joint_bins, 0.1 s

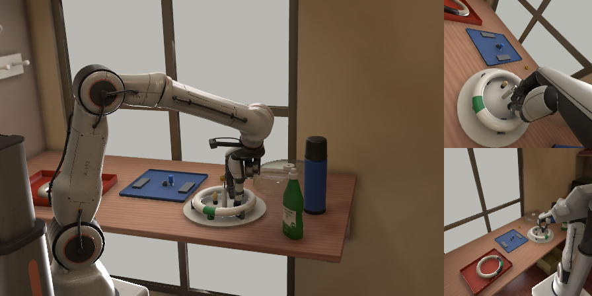R joints 40 8 105 20 76 -116, 522 -206 821, -1 2 -100, 79 61 0, 6, tips 22 52 177, 34 80 178, 9 80 178, -14 61 79, -31 59 72. Torso joints 278. Base. Camera -749 -806 1433, 85 43 -31, 44 -90 -3

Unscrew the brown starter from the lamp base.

128 126 130 129 125 132 12 128 124 129 128 130 128 128 130 128 128 128 128 128 128 128 128 128 128 128
